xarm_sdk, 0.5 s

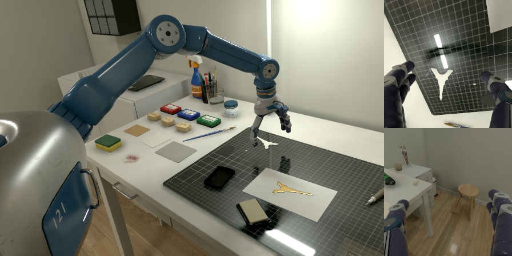R 595 -407 189, 91 -32 -27, -30 -95 10, 126, tips 0 -75 146, 12 74 147, -12 74 147. L 610 517 70, 9 5 -99, -89 -45 -10, 110, tips 0 64 145, 12 -63 148, -12 -63 149. Camera 421 -389 579, -7 89 -45, 99 1 -12
right.set_servo_cartesian([595.1, -407.1, 188.7, 160.0, -73.2, 1.4])
right.set_gripper_position(850)
right.move_thumb(0.0, -74.9, 145.6)
right.move_index(11.5, 73.6, 146.7)
right.move_middle(-11.5, 73.6, 146.7)
left.set_servo_cartesian([610.3, 517.2, 70.4, -174.2, 0.2, -62.9])
left.set_gripper_position(741)
left.move_thumb(0.0, 63.8, 145.3)
left.move_index(11.5, -63.4, 148.5)
left.move_middle(-11.5, -63.0, 148.6)

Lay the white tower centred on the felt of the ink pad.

right.set_servo_cartesian([594.9, -406.6, 188.6, 159.8, -73.2, 1.6])
left.set_servo_cartesian([594.0, 589.0, 49.5, -176.7, 0.3, -63.4])
left.set_gripper_position(566)
left.move_thumb(0.0, 52.5, 145.4)
left.move_index(11.5, -45.3, 146.7)
left.move_middle(-11.5, -46.9, 146.8)
